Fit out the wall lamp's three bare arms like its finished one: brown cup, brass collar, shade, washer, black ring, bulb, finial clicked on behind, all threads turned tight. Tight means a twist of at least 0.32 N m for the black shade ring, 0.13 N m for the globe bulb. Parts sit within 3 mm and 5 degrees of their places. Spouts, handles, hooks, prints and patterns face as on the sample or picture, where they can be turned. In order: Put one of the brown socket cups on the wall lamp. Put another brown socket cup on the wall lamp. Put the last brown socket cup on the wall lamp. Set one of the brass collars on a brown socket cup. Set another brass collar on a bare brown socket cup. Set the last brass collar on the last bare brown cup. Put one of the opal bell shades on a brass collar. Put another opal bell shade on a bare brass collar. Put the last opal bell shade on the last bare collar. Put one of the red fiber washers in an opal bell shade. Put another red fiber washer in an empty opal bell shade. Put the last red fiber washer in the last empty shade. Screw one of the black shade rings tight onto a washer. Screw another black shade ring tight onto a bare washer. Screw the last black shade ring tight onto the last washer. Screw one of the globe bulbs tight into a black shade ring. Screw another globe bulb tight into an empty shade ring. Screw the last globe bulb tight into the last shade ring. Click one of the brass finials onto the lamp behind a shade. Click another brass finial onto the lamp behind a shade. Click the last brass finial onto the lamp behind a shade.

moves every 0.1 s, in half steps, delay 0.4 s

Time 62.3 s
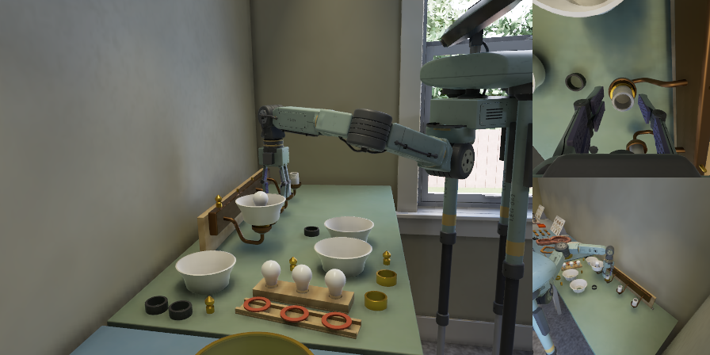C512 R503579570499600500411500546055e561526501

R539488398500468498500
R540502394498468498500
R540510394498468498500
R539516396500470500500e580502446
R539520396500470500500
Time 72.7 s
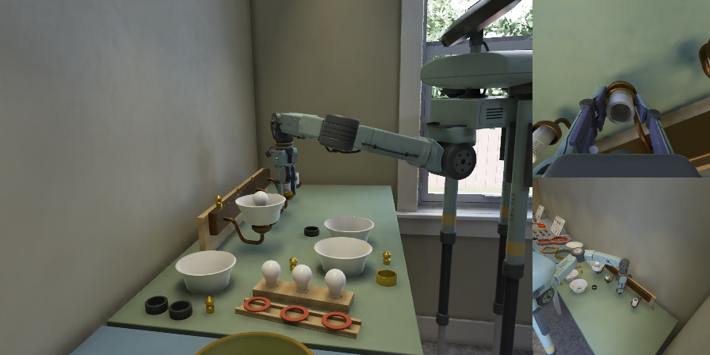C512 R513589613500600500432500427045e547531530

hold
hold
hold
hold
R500488500
R500470500
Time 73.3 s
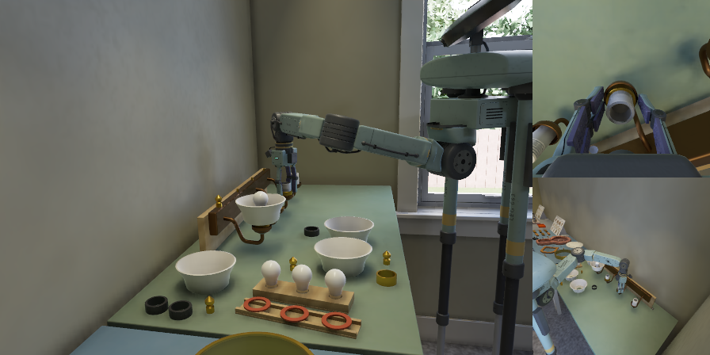C512 R513590613500600500432500427055e547531530

R503440495
R508420483
R517430451
R529454416500500500504
R535486395
R537502389
R538512392
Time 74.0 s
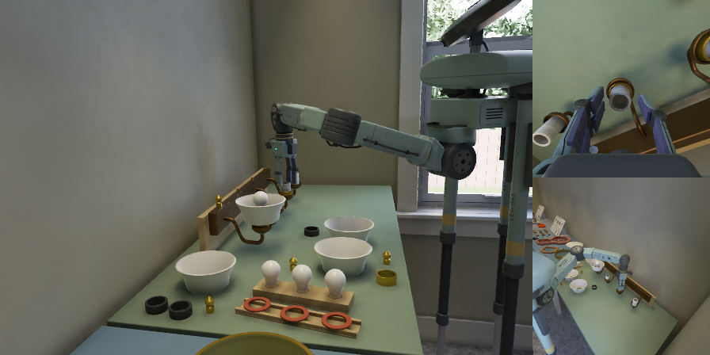C512 R514579612500600500432500427055e549526529

R539516388e555516399
R539516390e558520406
R539516388
R539516390
R538516392
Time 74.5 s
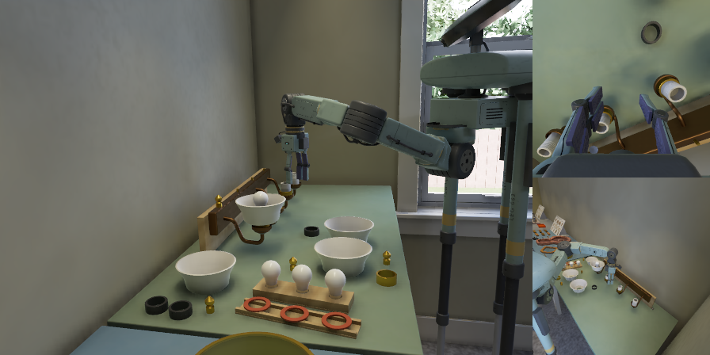C512 R522574587499600501432500427059e560523505

R539516390
R539516388
R538514392
R539514390498500500500
R538516392
